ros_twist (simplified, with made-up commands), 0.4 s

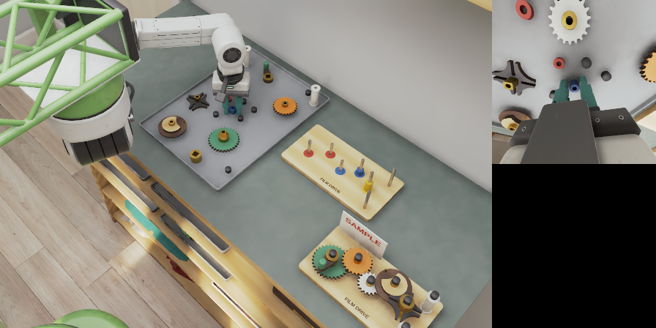R 764 110 839, 0 0 -100, 64 -77 0, 25. Base. Camera 87 -632 1916, 42 43 -80, 70 -71 -2

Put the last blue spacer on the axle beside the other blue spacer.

twist: {linear: {x: 0.000, y: 0.000, z: 0.006}, angular: {x: 0.00, y: 0.00, z: 0.00}}
gripper: {position: 0.000}
cmd_vel: {linear: {x: 0.000, y: 0.000}, angular: {z: 0.000}}
